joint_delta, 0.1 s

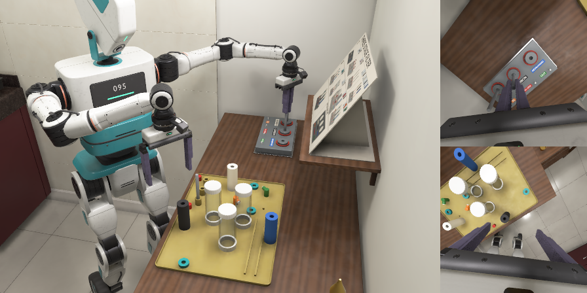R joints 95 7 -74 70 -91 107 -117, 508 -15 252, 0 0 -100, 0 -100 0, 128. L joints 88 100 -85 71 89 -93 -24, 265 713 153, 0 0 -100, 9 -100 0, 11. Torso joints 389. Base. Camera 1443 -470 985, -70 48 -53, 58 82 -1

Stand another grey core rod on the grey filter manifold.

L499507496510502511508515 B500500500
